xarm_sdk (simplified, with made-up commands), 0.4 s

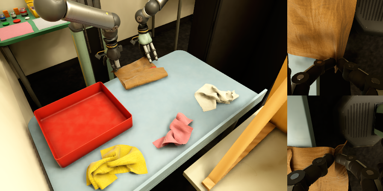R 271 -38 32, -4 1 -100, -100 0 4, 0, tips 0 -11 145, 23 78 145, 0 6 147, -23 77 145. L 269 181 33, 11 0 -99, -99 0 -11, 0, tips 0 11 145, 23 -84 143, 0 -6 146, -23 -80 144. Base. Camera 1104 -440 714, -58 41 -70, 60 80 -2
right.set_servo_cartesian([271.1, -38.5, 32.1, 178.0, 0.4, -89.9])
right.set_gripper_position(0)
right.move_thumb(0.0, -10.6, 144.8)
right.move_index(23.0, 77.9, 145.4)
right.move_middle(0.0, 6.3, 146.7)
right.move_ring(-23.0, 77.1, 144.8)
left.set_servo_cartesian([268.6, 181.0, 32.6, -173.9, 0.2, -89.7])
left.set_gripper_position(0)
left.move_thumb(0.0, 10.9, 144.8)
left.move_index(23.0, -83.6, 143.4)
left.move_middle(0.0, -5.8, 146.4)
left.move_ring(-23.0, -80.5, 144.4)
base.move(0.0, 0.0, 0.0)

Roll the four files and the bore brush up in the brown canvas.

right.set_servo_cartesian([268.4, -38.5, 32.9, 177.9, 0.4, -89.9])
right.move_thumb(0.0, 3.4, 138.0)
right.move_index(23.0, 77.9, 145.5)
right.move_middle(0.0, -15.9, 134.6)
right.move_ring(-23.0, 77.7, 144.9)
left.set_servo_cartesian([266.2, 181.4, 33.7, -173.7, 0.2, -89.7])
left.move_thumb(0.0, -4.1, 137.8)
left.move_index(23.0, -87.6, 140.2)
left.move_middle(0.0, 16.4, 134.3)
left.move_ring(-23.0, -80.9, 144.4)
base.move(0.5, 0.0, 0.0)
